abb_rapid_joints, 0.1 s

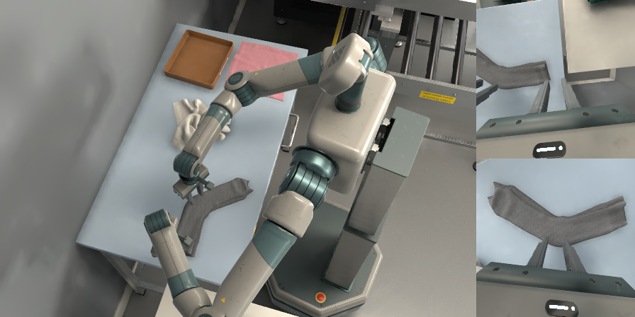R joints 62 -14 -89 76 61 -91 105, 467 231 908, 0 0 -100, 27 96 0, 38. L joints 17 74 -30 122 70 -88 51, 423 461 970, 0 0 -100, -21 98 0, 30. Torso joints 859. Base. Camera -71 810 2609, 24 -41 -88, -89 -45 -4
T_ROB_R: MoveAbsJ [61.7,-13.5,-89.1,76.0,61.3,-90.5,105.0], vmax, fine, tool0;
T_ROB_R: g_MoveTo 38.4;
T_ROB_L: MoveAbsJ [17.5,73.6,-30.3,122.0,70.1,-88.3,51.0], vmax, fine, tool0;
T_ROB_L: g_MoveTo 30.5;
Set_torso [859.1];
Set_base [0.0,0.0,0.0];

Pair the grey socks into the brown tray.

T_ROB_R: MoveAbsJ [59.9,-15.1,-91.6,74.3,60.1,-88.4,105.5], vmax, fine, tool0;
T_ROB_R: g_MoveTo 58.6;
T_ROB_L: MoveAbsJ [17.4,73.6,-30.3,122.0,70.1,-88.2,51.0], vmax, fine, tool0;
